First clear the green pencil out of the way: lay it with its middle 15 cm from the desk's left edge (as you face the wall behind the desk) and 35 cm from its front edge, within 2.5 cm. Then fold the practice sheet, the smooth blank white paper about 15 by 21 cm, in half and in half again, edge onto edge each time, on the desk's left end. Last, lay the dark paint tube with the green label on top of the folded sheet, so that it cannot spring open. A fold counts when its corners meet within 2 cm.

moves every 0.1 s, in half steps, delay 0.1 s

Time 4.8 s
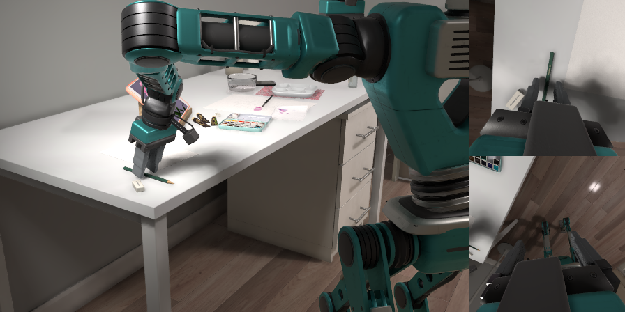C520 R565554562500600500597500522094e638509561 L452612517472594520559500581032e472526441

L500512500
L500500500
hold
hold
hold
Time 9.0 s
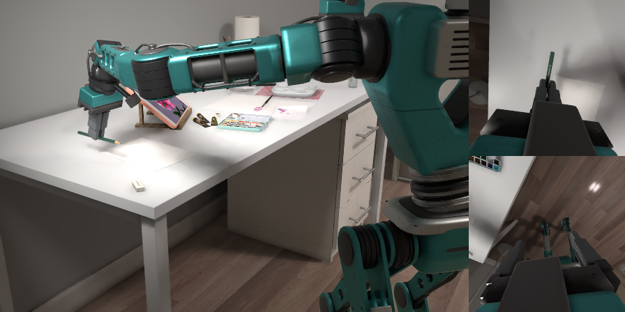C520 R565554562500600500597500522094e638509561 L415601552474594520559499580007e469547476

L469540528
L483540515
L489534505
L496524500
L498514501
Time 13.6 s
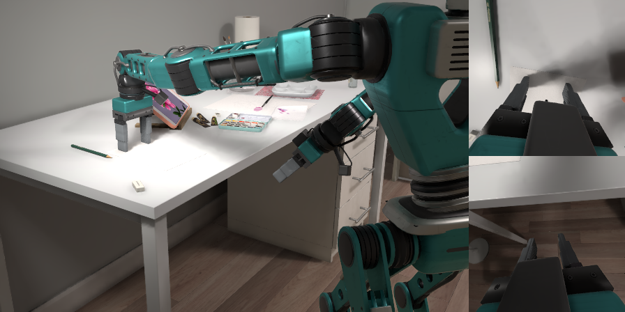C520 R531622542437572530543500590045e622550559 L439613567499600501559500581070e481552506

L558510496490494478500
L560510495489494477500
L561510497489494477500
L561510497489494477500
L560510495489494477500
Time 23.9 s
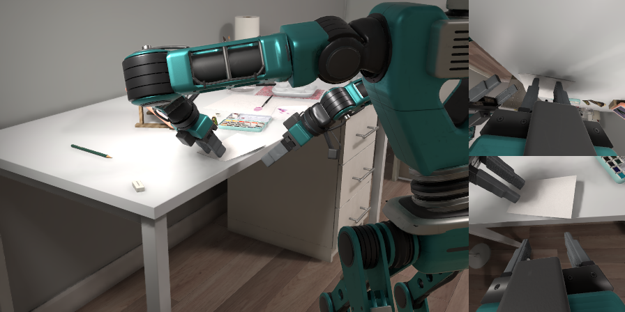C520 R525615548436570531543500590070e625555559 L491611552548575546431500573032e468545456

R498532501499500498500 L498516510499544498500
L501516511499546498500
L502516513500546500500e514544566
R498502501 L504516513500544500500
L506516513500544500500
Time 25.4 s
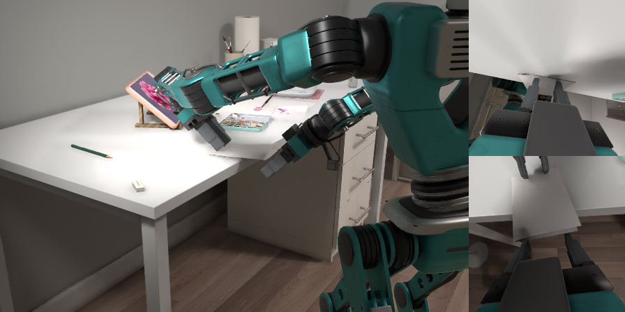C520 R525621548436571530543500590070e625559557 L496610562565570471540500591032e487562510

hold
hold
hold
R499502503
R497502504
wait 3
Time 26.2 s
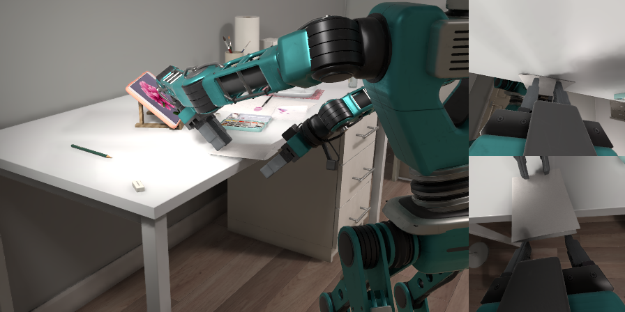C520 R524621548436571530543500590070e624559557 L496610562564571471541500591032e488562511

R495490504499498498500
R490474507500496500500e500486504
R486454509502496504500
R484438508502498504500
R482432509502500504500
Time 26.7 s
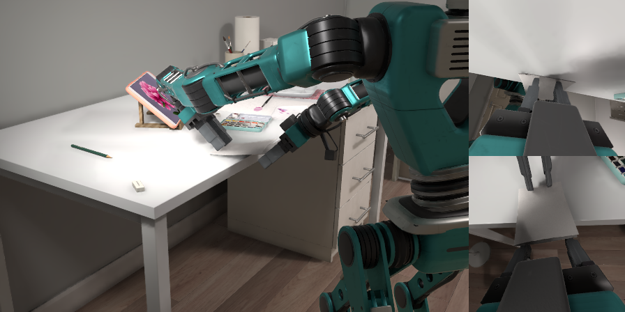C520 R523613549435570529541500591070e625556558 L496610562564571471541500591032e488562511

R480430510503500505500
R477432511
R469438513502500504500
R460446517
R453456523501500506500
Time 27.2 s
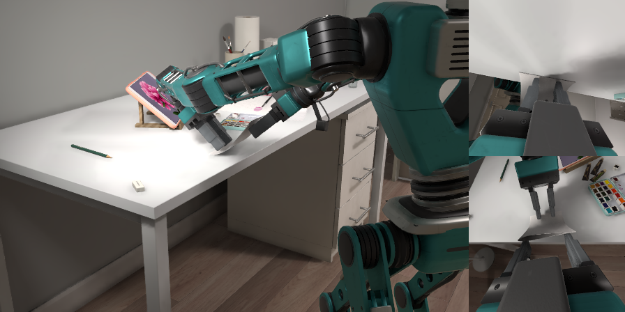C520 R516595552432567531541500591070e622545560 L496610562564571471541500591032e488562511

R450470524503500510500
R448480525505500511500
R449488523502500504500
R452490521498500496500
R457488521501500502500
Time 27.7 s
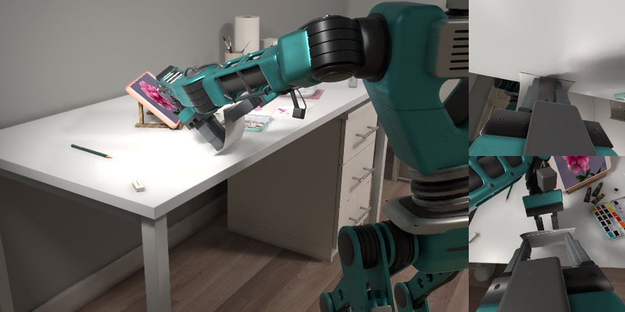C520 R502588559429563532541500591070e614542556 L496610562564571471541500591032e488562511

R459490520505500511500
R462508518508500516500
R471528514505500515500
R489542505500500504500
R504548498497500495500
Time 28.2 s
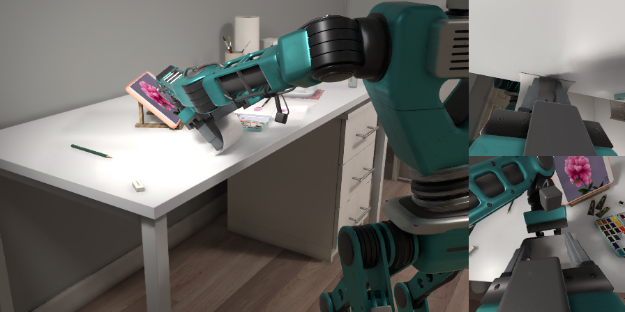C520 R493589563424555534541500591070e607545551 L496610562564571471541500591032e488562511

R506536499
R503518501498502496500
hold
hold
R497522504500500500500
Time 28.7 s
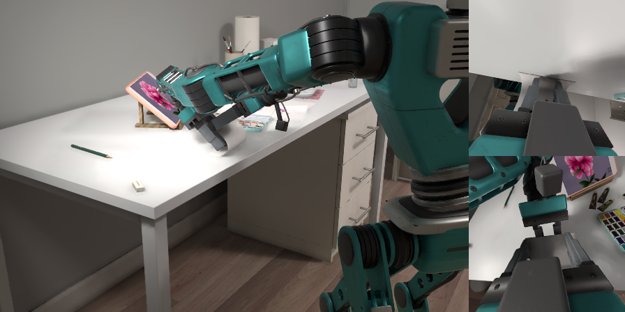C520 R494594562425557534541500591070e607548550 L496610562564571471541500591032e488562511

R495536504501500502500
R495540504501500502500
R497536504501500502500
R501528502499500498500
R506518499497500493500
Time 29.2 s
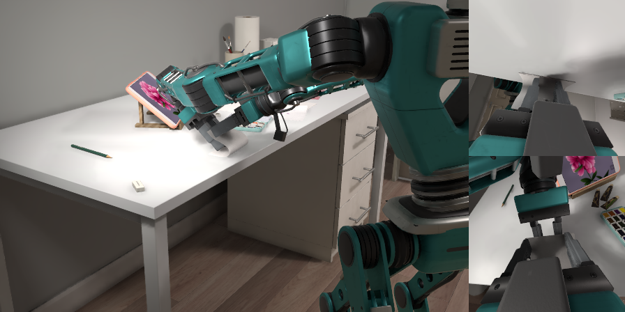C520 R493599563423554534541500591069e606552549 L496610562564571471541500591032e488562511

R515512495494500487500
R522510491491502482500
R525516492490502480500
R525524492490500480500
R520536495491500482500
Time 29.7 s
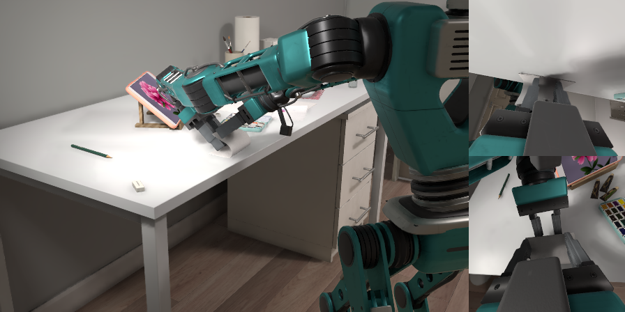C520 R497600561430564532541500591070e607548550 L496610562564571471541500591032e488562511

R513542498493500486500
R506536499
R503524501
R497508504501502502500
R492494506504502509500
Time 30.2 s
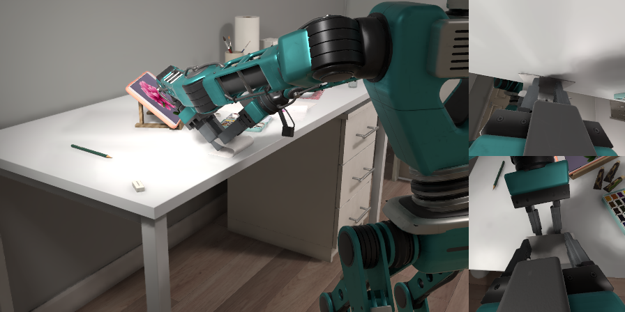C520 R498603560433568530541500591069e606548549 L496610562564571471541500591032e488562511

R483492511506500513500
R477496511506500513500 L500514500500500500500
R478506510506500513500 L496506502
R482518509506500513500 L489498505502500504500
R489528505 L469494515507500514500
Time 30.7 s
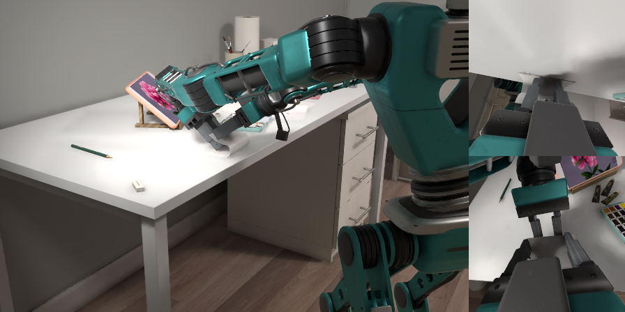C520 R494601562425557534541500591070e606550549 L495610562564571471541500591032e488562511

R495538504500502504500 L447492524512500525500
R501546502498502501500 L442486526514500529500
R504548503498500496500 L452480521511500523500
R505542502 L478476509506500508500
R504532500497502495500 L505480496499500494500
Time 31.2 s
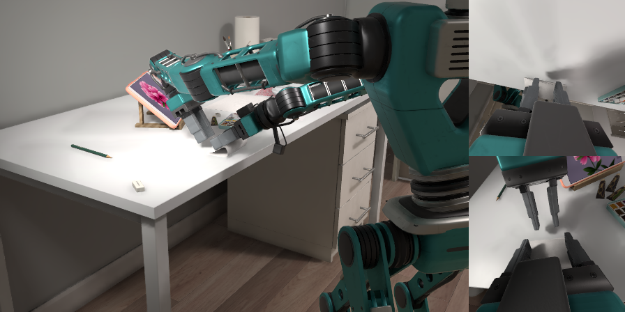C520 R493608563423554534541500591070e606557546 L484607567549585478540500591031e487556512

R504528500497502495500 L527490487492502484500
L538500482490500478500
L540514481490500478500
L532522484491500482500
L522526491494500487500
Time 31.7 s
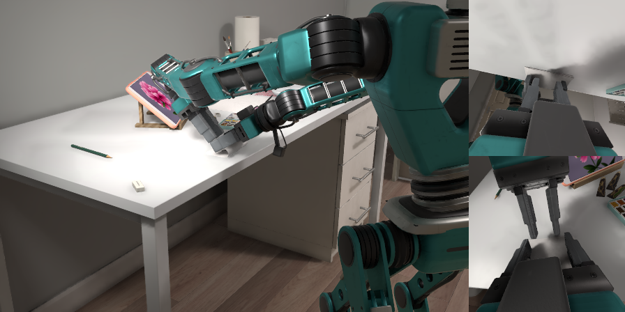C520 R493609563423554535541500591070e605557546 L492606563561574472541500591031e487559511

L512526497497500493500
L504522500499500498500
L502516499501500502500
hold
hold
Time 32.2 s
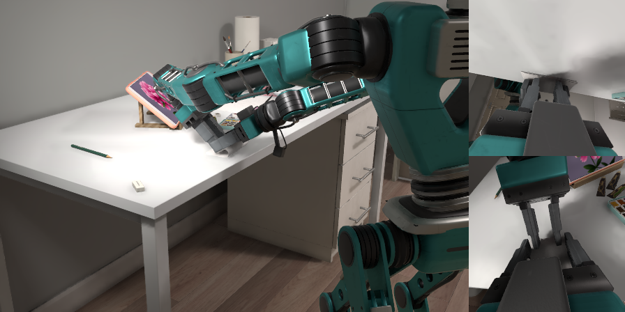C520 R493609563423554535541500591070e605558545 L494610562564572472541500591031e488561511

R504502500497500493500
R508484498496500491500
R515474495494500487500e506470517
R522468491492500484500 L500516500
R524482490491500482500
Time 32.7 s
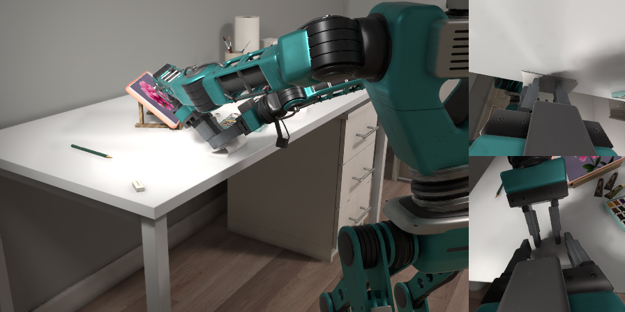C520 R495604562427560533541500591070e606554548 L494609562564571472541500591032e488561511

R524502490491500482500
R517522494493500486500
R507534497495500489500
R502540499497500493500
R500546500
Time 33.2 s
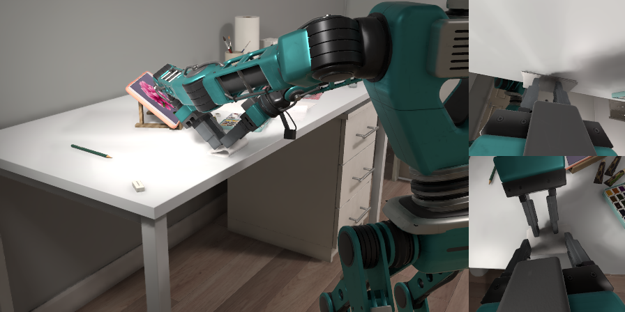C520 R500606560435570529541500591070e607549549 L494610562564571472541500591031e488561511

R498548501
R498546501
R500530500
R502512499498500492500
R504500498497502490500
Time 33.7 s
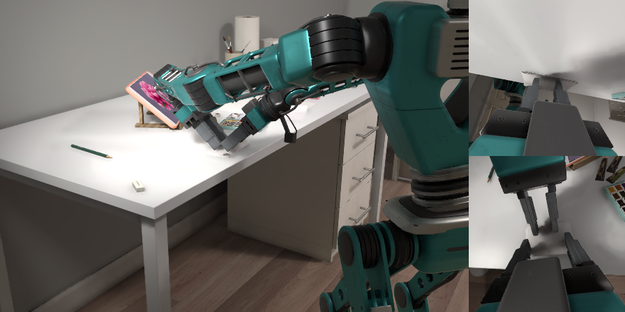C520 R500608560435570529541500591070e607550549 L494610562564572472541500591031e488561511

R507490497496502491500
R509498496496500491500
R505512497
R502526499
R502532499499500498500
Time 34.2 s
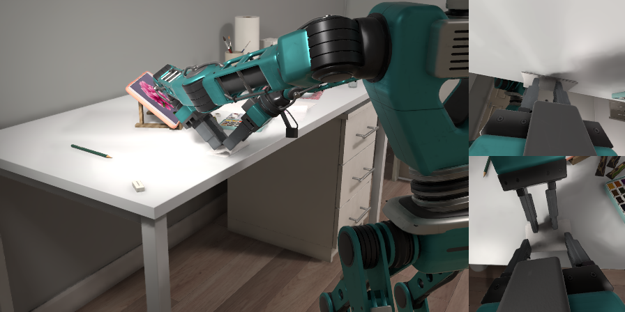C520 R502607559439574528541500591070e606548549 L494610562564571471541500591031e488562511

R500540500
R500548500
R501550502
R499552503
hold
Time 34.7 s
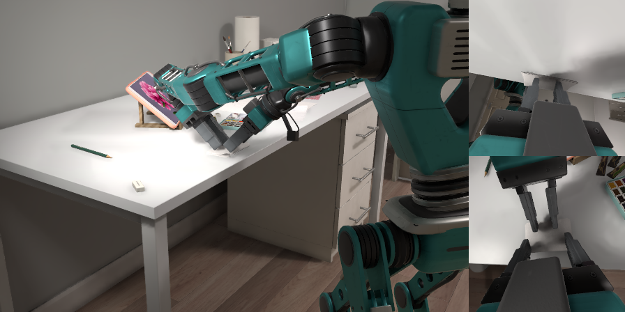C520 R502608559437573528540500591070e606549549 L494610562564572472541500591031e488561511

R499550503
R498536501
R498518501
R500498500497502493500
R505478497496500491500
R514460493496500491500
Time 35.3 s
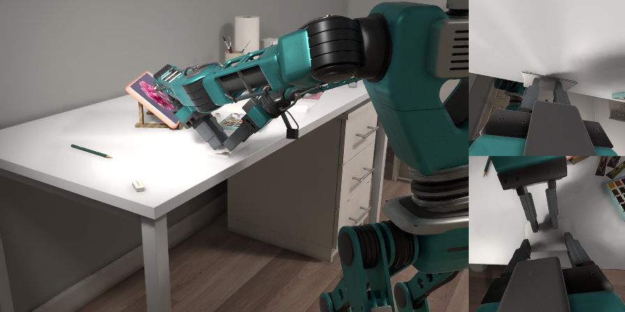C520 R502607559439574528541500591070e606548549 L494610562564571471541500591032e488562511

R526448490496500491500
R539450483
R547458482
R544474490
R541488498
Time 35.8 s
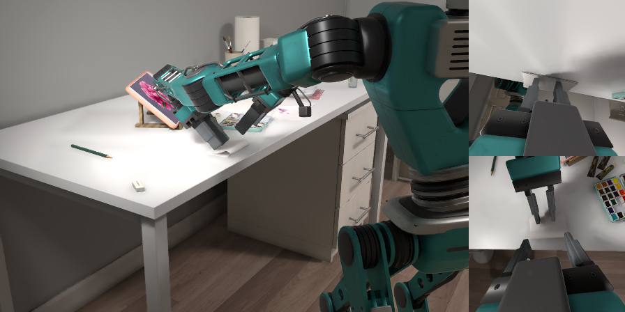C520 R510595555443578525541500591070e612538555 L494610562564571471541500591032e488562511

R554490501e546492526
R571488499e561492530 Le497500495
R580488499
R575488499
R560492500
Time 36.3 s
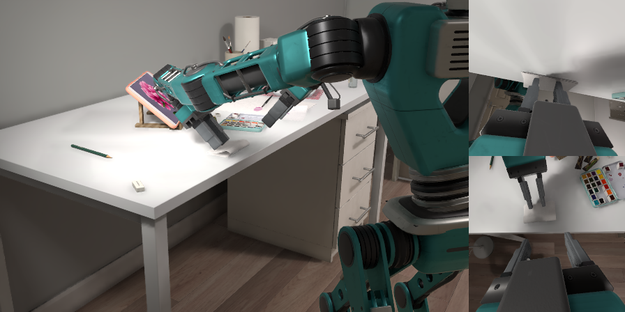C520 R527590554443578526541500591070e627534563 L494610562564571471541500591032e488561511

R540494500
R521500501
R505502502
hold
hold
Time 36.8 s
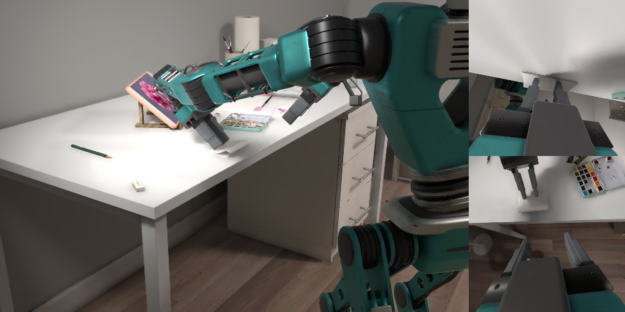C520 R537589554443578525541500591070e636533565 L494610562564571471541500591032e488561511

L500504500
L500492500
L498480501501500502500
L496468502
L489458505503500501500e487468500
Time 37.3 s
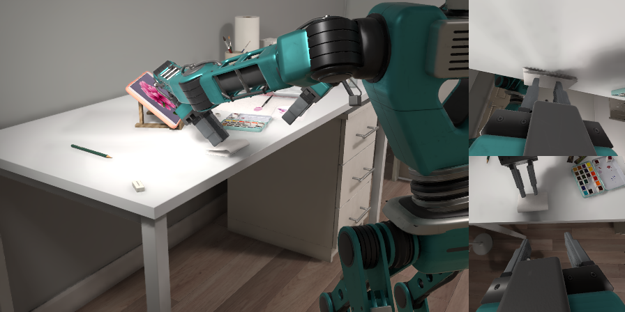C520 R537589554444579525541500591070e636533565 L494607562564572471541500591031e487560510

L484452512504504503500e492454511
L482458522513510509500e495458513
L487472533523518515500
L491486536529522519500
L496496538530524521500
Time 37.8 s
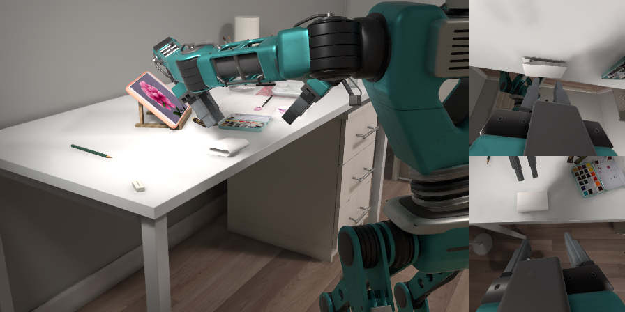C520 R537589554444579525541500591070e636532565 L491596568555580475550493586031e485551512

L496498538530524521500
L497498539530522521500
L496498538529522519500
L496498538529524519500
L497498539530524521500
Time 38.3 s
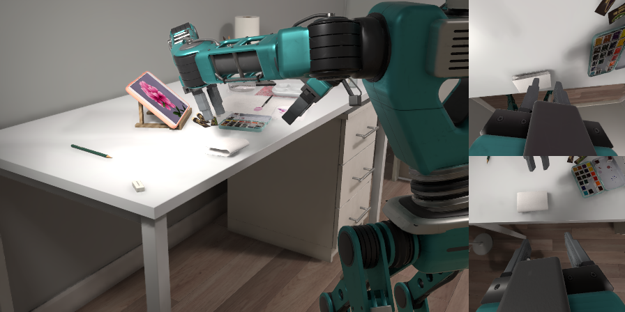C520 R537589554444579525541500591070e636533565 L490596578534594490570482569031e484549511

L495498540530522521500
L496498542529522519500
L497500544529522519500
L496500546529522519500
L495502549530522521500
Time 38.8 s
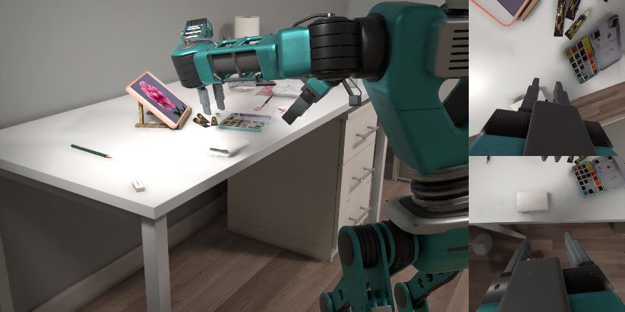C520 R537589554444579525541500591070e636533565 L488595590515598513587481546031e483549510

L497504553530524521500e499500498
L498506556529524519500
L497510562529522519500
L494516565529522519500
L494518570530522521500
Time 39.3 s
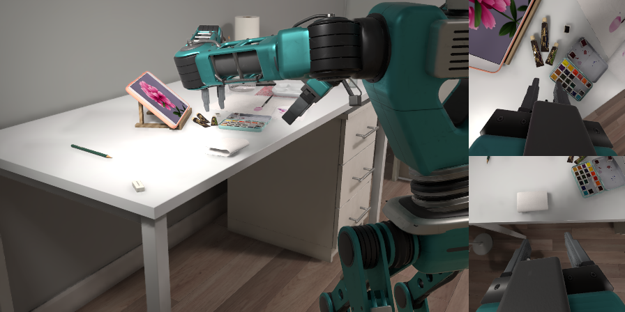C520 R537589554444579525541500591070e636533565 L488597606502593538597489521031e484550511

L494520570529522519500
L495518554522516514500
L497510535513510509500
L499504516507504505500
hold
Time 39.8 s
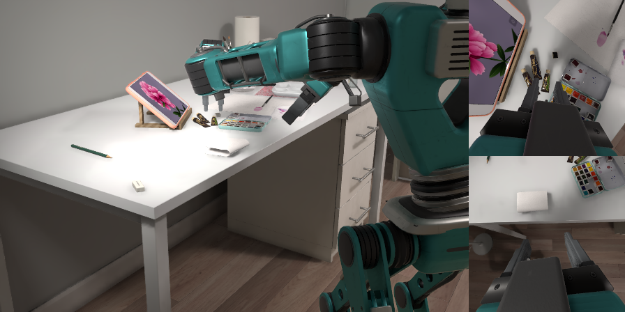C520 R537589554444579525541500591070e636533565 L486601620498583555600500504031e489554516

hold
hold
L500502500
hold
L499506503499500498490
L499512507497498499500
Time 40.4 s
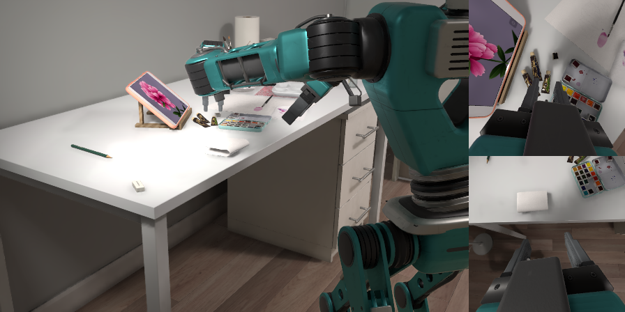C520 R537589554444579525541500591070e636533565 L486601620497583556600500505031e489554516

L502522513
L501530515496496500500
L498532514496496500500
L499526512
L498522505
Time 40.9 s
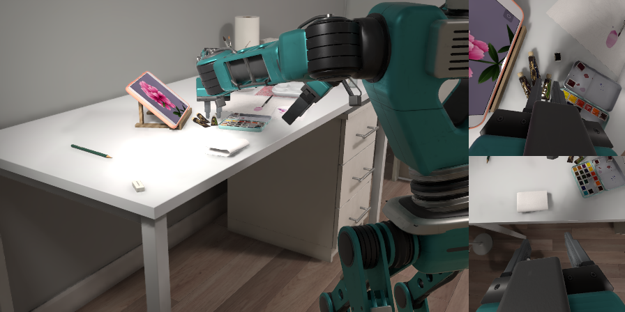C520 R537589554444579525541500591070e636533565 L486608624496585553600500507021e495556521

L499520503
L501514502
hold
hold
hold
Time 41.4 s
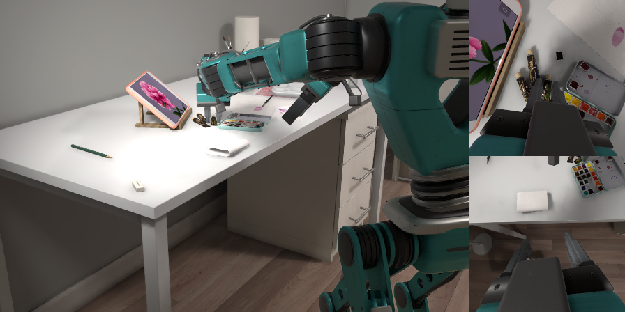C520 R537589554444579525541500591070e636533565 L486611624496585553600500507021e497557522

hold
L500502500500500500497
hold
hold
L500502500498500501497
L498502501498500501497
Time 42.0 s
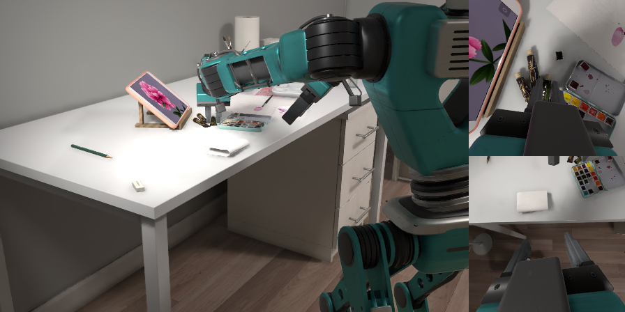C520 R537589554444579525541500591070e636533565 L486611624496585553600500507018e497557522

L498502501500500500500
L498502501500500500497
hold
hold
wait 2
L499492498
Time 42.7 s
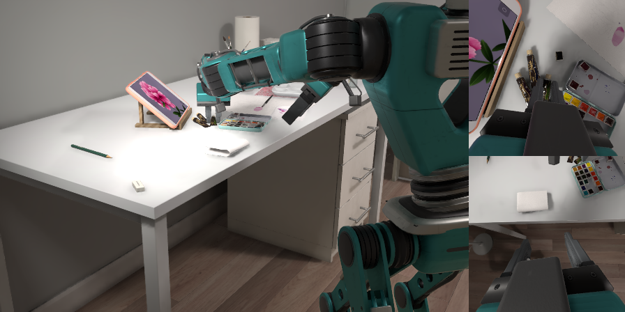C520 R537589554444579525541500591070e636533565 L486611624496585553600500507017e498557523

L499478498
L502454490
L505438478e459476471
L507448450e440480445
L514470420
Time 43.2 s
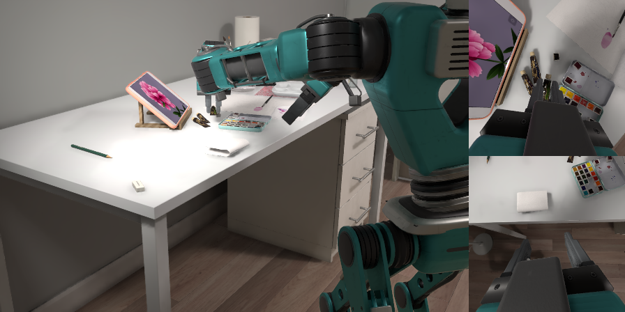C520 R537589554444579525541500591070e636533565 L486601620496585553600501507017e492554519

L519488397499500498500
L519494388
L520498386
L520498386
L522498385
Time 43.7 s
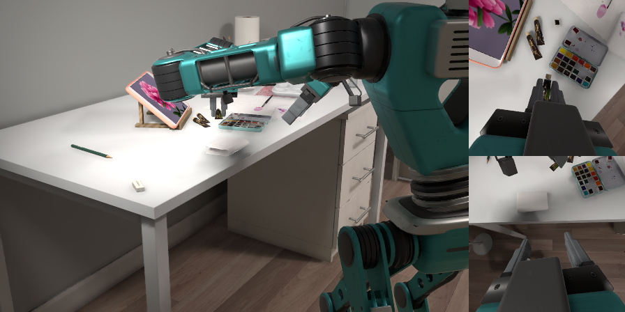C520 R537589554444579525541500591070e636533565 L492598592496585553600500508017e475552494

L520498386
L516506401
L513520422
L510532448
L507538472
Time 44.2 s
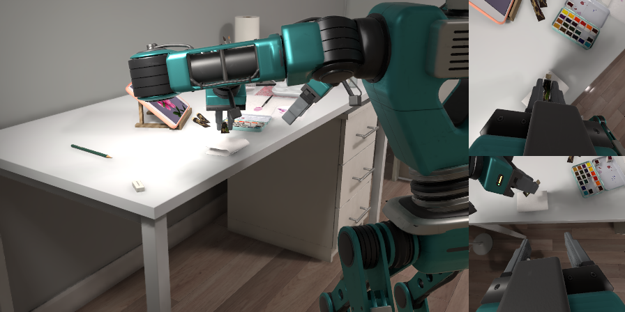C520 R537589554444579525541500591070e636533565 L496600566496585553600500508017e468547471

L502534490
L499526498
L500514500
hold
hold
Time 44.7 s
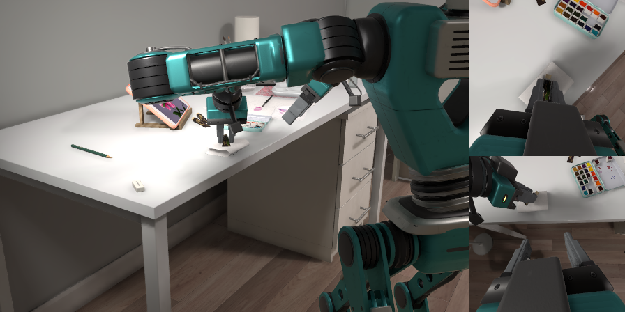C520 R537589554444579525541500591070e636533565 L497607563496585553600500507017e468547468

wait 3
L500498500
hold
hold
L500500500500500500512
hold
hold
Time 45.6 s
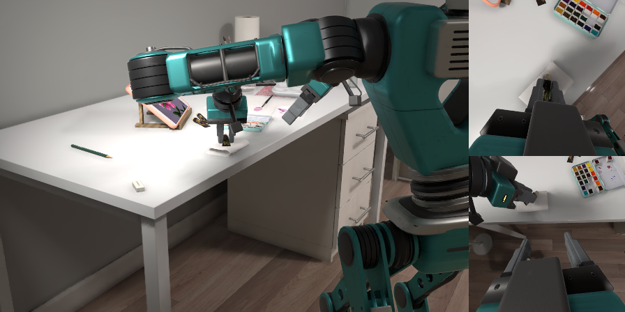C520 R537589554444579525541500591070e636533565 L497607563496585553600500507017e468547468

hold
hold
hold
hold
L499492498
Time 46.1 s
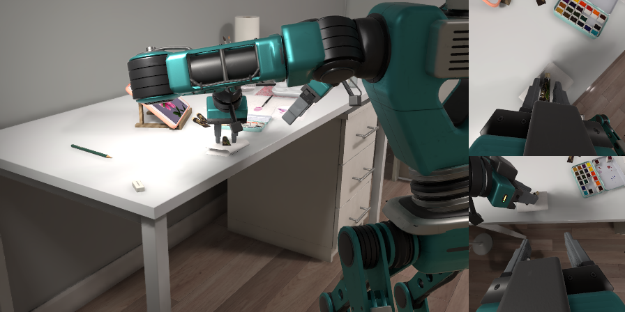C520 R537589554444579525541500591070e636533565 L497607563496585553600500507029e468547468

L501480497
L500466496
L499456494
L496450491
L489448487
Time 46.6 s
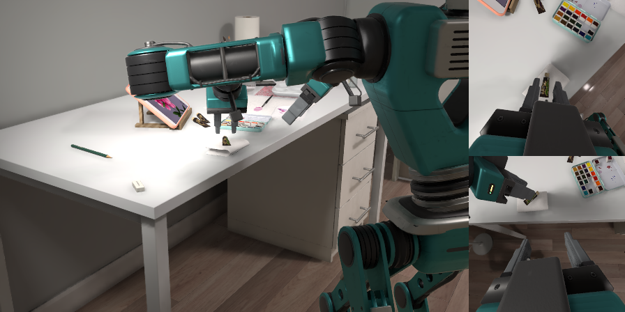C520 R537589554444579525541500591070e636533565 L496598562496585553600500507029e468545467

L477440480
L465430473
L460426468
L463432469
L471448476
